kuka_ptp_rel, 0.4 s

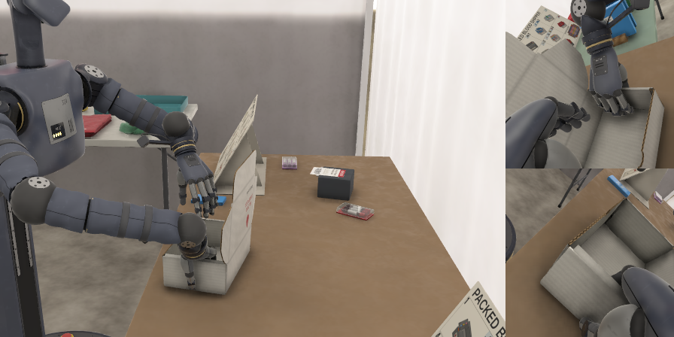R joints 69 37 -85 64 117 -69 -86, 565 -183 802, 0 0 -100, -20 98 0, 8, tips 15 46 122, 20 70 125, 4 68 124, -13 65 121, -27 69 109. L joints 57 21 -61 108 43 -78 29, 509 -37 937, 4 -3 -100, -73 68 -5, 96, tips 15 9 124, 21 -103 125, 3 -103 126, -12 -105 121, -28 -101 104. Torso joints 677. Base. Camera 1026 -1304 1516, -26 91 -33, 96 27 1

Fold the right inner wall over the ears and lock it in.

R: PTP_REL {A1 -0.03, A2 0.08, A3 0.03, A4 0.05, A5 0.03, A6 0.00, A7 -0.06}
R: GRIP(0.4)
R: SET_thumb({thumb_x -0.6, thumb_y 0.6, thumb_z -0.3})
R: SET_index({index_x 0.7, index_y -1.3, index_z -0.1})
R: SET_ring({ring_x 0.8, ring_y 1.0, ring_z 0.8})
R: SET_little({little_x 0.1, little_y -1.4, little_z 0.0})
L: PTP_REL {A1 0.10, A2 -0.38, A3 -0.06, A4 0.04, A5 -0.67, A6 -0.50, A7 1.08}
